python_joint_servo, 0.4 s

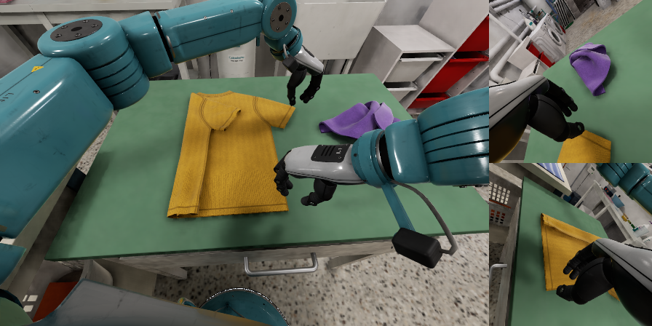R joints 139 39 -116 142 -103 38 -134, 370 -46 903, 0 0 -100, 42 91 1, 23, tips 15 28 124, 21 65 126, 4 66 125. L joints 108 8 -87 62 92 -57 -1, 654 -43 902, 0 0 -100, -58 81 0, 23, tips 15 -28 124, 21 -65 125, 4 -66 125. Torso joints 166. Base. Head 12 54. Camera 204 15 1207, 57 12 -81, 20 -98 0
right.servo_j([2.435, 0.685, -2.021, 2.472, -1.798, 0.663, -2.346])
right.gripper.move(0.023)
right.move_thumb(0.015, 0.028, 0.124)
right.move_index(0.021, 0.065, 0.126)
right.move_middle(0.004, 0.066, 0.125)
left.servo_j([1.884, 0.146, -1.521, 1.076, 1.598, -0.999, -0.018])
left.gripper.move(0.023)
left.move_thumb(0.015, -0.028, 0.124)
left.move_index(0.021, -0.065, 0.125)
left.move_middle(0.004, -0.066, 0.125)
torso.move(0.166)
base.move(0.000, 0.000, 0.000)
head.move(0.202, 0.948)

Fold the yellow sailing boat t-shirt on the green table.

right.servo_j([2.391, 0.546, -1.962, 2.410, -1.812, 0.655, -2.307])
right.gripper.move(0.027)
right.move_thumb(0.015, 0.026, 0.124)
right.move_index(0.021, 0.067, 0.126)
right.move_middle(0.004, 0.068, 0.125)
left.servo_j([1.866, 0.286, -1.495, 1.172, 1.601, -1.018, -0.060])
left.gripper.move(0.027)
left.move_thumb(0.015, -0.026, 0.124)
left.move_index(0.021, -0.068, 0.125)
left.move_middle(0.004, -0.068, 0.125)
